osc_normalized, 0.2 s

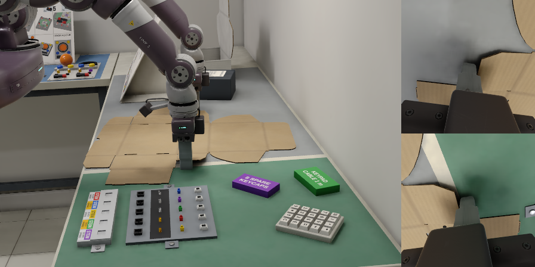R 558 -198 13, 0 0 -100, 0 -100 0, 0. L 563 199 14, -1 -1 -100, -1 -100 1, 0. Base. Camera 644 -1332 513, -4 94 -35, 100 3 -4

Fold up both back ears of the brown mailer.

[0.000, 0.035, 0.017, 0.000, 0.000, 0.000, 1.00, -0.003, -0.036, 0.014, 0.000, 0.000, 0.000, 0.99, 0.000, 0.000, 0.000]
